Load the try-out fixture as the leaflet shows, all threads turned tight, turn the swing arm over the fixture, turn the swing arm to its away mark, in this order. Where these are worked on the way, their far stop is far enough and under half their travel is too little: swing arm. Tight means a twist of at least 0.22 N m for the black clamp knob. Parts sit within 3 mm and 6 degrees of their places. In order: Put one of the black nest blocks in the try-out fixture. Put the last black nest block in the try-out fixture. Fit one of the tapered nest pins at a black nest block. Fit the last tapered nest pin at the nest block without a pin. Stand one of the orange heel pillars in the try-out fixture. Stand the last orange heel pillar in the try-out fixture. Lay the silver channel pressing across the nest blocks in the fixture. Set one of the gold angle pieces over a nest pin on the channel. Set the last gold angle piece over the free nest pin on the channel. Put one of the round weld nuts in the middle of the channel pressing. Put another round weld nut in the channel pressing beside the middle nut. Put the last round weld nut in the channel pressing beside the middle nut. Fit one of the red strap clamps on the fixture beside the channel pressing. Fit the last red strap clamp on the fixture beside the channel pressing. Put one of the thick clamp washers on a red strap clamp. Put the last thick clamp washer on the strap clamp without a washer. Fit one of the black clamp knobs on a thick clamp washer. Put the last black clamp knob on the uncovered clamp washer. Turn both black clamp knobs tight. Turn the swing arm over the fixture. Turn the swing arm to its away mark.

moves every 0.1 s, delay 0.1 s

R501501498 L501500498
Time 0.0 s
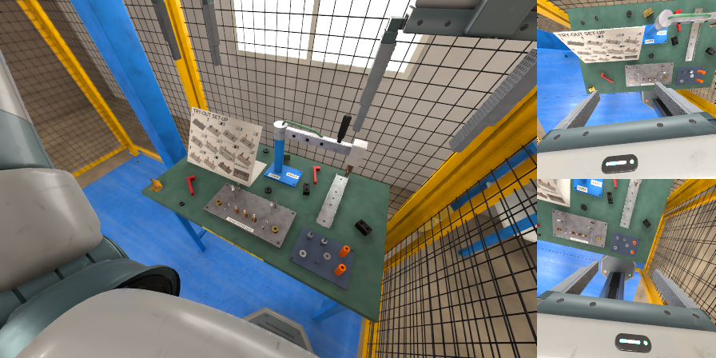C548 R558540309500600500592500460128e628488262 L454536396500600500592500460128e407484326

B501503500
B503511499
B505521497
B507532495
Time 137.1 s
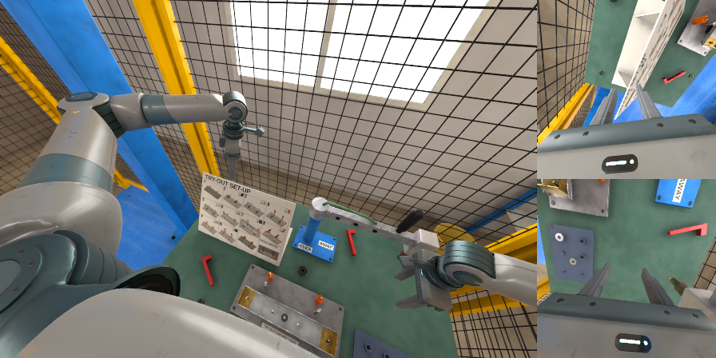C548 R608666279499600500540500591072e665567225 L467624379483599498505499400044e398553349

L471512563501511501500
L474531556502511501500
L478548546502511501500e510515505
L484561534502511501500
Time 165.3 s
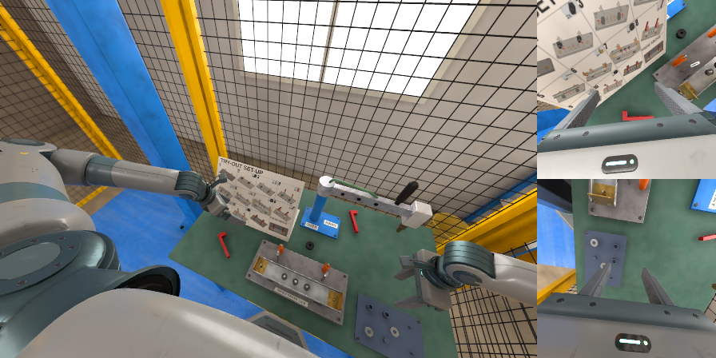C547 R608666279499600500540500591072e666567225 L466662348540588524557496418128e364566317

L468522457508503490500
L476529464507503491500
L483535472507503492500
L487540478506503492500
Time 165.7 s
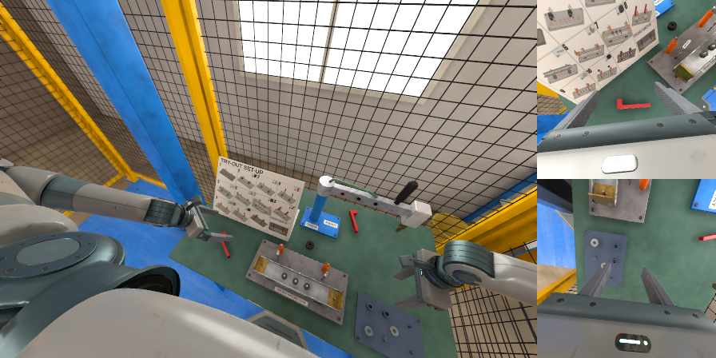C547 R609666280499600500540500591072e666567226 L457670337550581530554498416128e357564307

L491543483506503492500
L494544487506503493500
L496544490506503493500
L499538493506502494500e505531497
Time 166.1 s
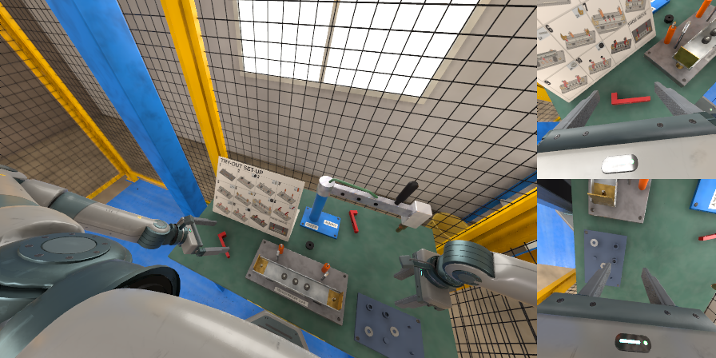C547 R609666280499600500540500591072e666567225 L454683333557575534552499414128e358571308

L500529495504502495500e504524497
L500519497503501497500
L500511499
hold
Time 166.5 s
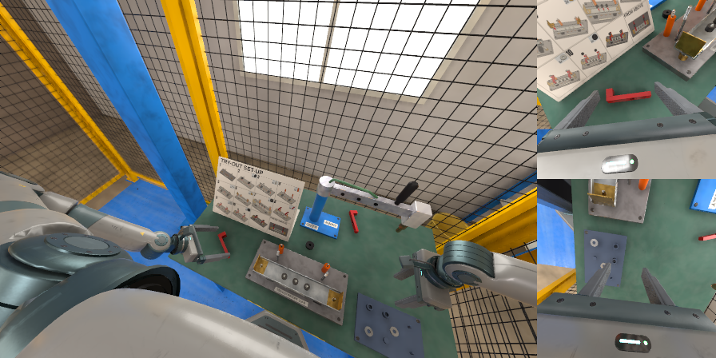C547 R609666280499600500540500591072e666567225 L454691332561571535550500413128e360578307

hold
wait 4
L501501498
hold
hold
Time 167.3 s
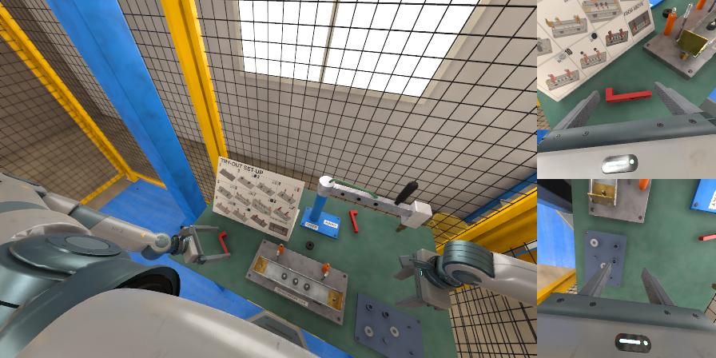C547 R609666280499600500540500591072e666567225 L455691332561571536550500414128e360579307

hold
hold
L500504499
L500508498
L500516498
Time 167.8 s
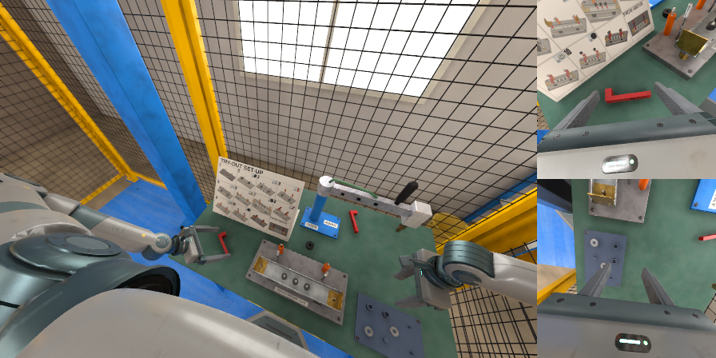C547 R609666280499600500540500591072e666567225 L455692332561571535550500414128e360579307

L500522498
L500523499
L500519499
L499512499
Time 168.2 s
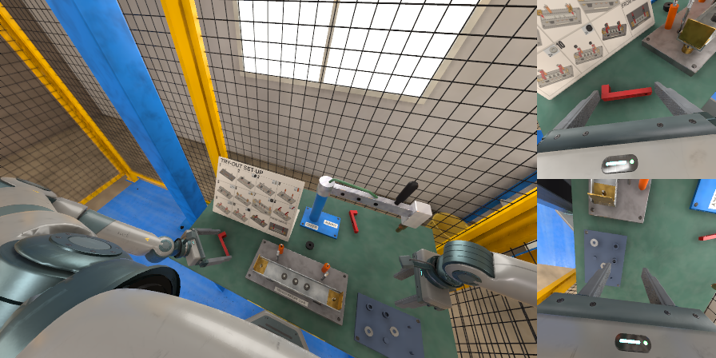C547 R609666280499600500540500591072e666567225 L455698332561571536550500413128e362584307

hold
L500503499
hold
L500501499500500500460
